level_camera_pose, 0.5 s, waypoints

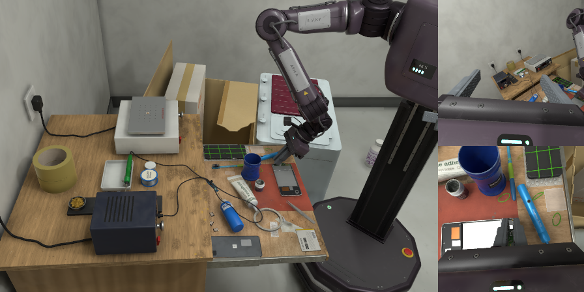R 266 910 1017, -54 84 -6, -11 0 99, 9. L 458 429 618, -94 7 33, 33 42 84, 110. Camera 1624, 4 64 76, 100 -6 0
R567727504446584494489500599009 L615607404406507533533542584110

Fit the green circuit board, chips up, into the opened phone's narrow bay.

R567729504446584494489500599006 L615607405406507533533543584110
